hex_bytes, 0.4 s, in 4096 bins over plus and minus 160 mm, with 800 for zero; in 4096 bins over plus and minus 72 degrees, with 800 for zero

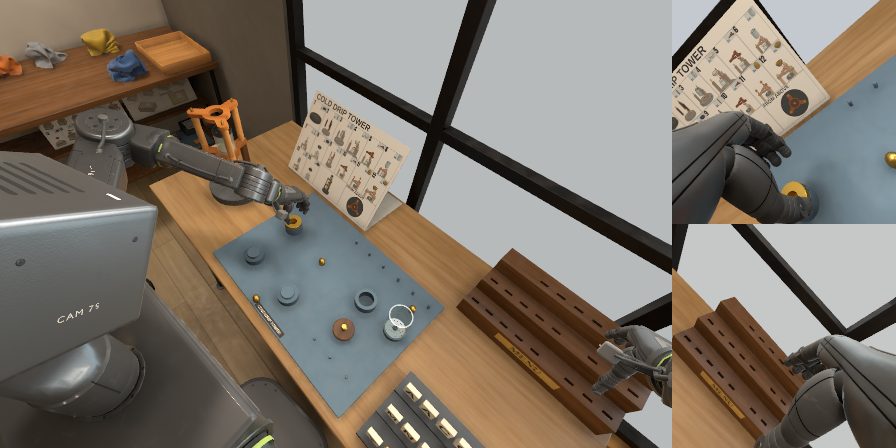R 427 485 129, 0 100 0, 66 0 75, 81, tips 13 -10 103, 18 89 104, 3 90 105, -11 90 102, -24 88 86. L -89 658 548, 0 100 -1, -68 -1 -73, 42, tips 13 -12 105, 18 -67 106, 3 -66 105, -11 -67 102, -23 -68 92. Base. Camera 820, 2 78 62, 100 -3 0

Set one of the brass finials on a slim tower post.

7FA802803800800800000800800800800800800800800800800800800800800800AF77ECB4F7F57F38A97BA800800800800800800800800800800800800800800800800800800
